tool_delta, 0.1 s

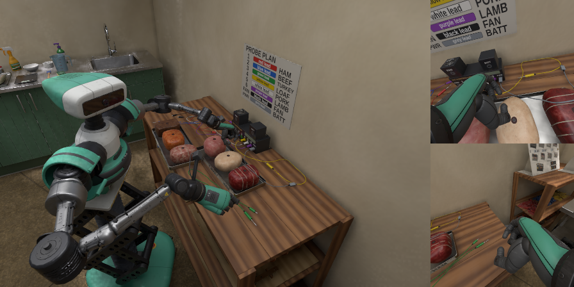R 29 664 611, 21 81 56, 92 3 -39, 11, tips 17 28 106, 17 66 108, 6 44 74, -10 40 66, -21 39 60. L 86 769 1094, 28 92 -28, -74 2 -67, 12, tips 17 -28 107, 17 -66 108, 6 -43 74, -10 -40 66, -22 -39 59. Base. Camera 905, 0 57 82, 100 0 0

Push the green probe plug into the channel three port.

R500500500500500500501t500500500i500500500m500500500r500500500l500500500 L544532520500500500501t500500500i500500500m500500500r500500500l500500500 B500500500
